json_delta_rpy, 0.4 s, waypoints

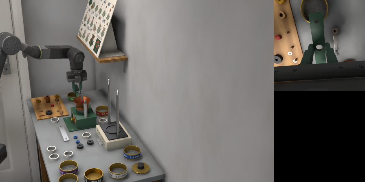R 518 -409 102, 10 6 -99, 52 -86 1, 28. Base. Camera -1303 -1129 989, 89 18 -42, 21 -98 2

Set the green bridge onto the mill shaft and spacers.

{"arm": {"position": {"x": -112.4, "y": 5.1, "z": 75.4}, "rotation": {"roll": 0.1, "pitch": 0.8, "yaw": 4.5}, "grip": 0.00}, "base": {"forward": 0.2, "left": 0.1, "turn_left": 0.0}}
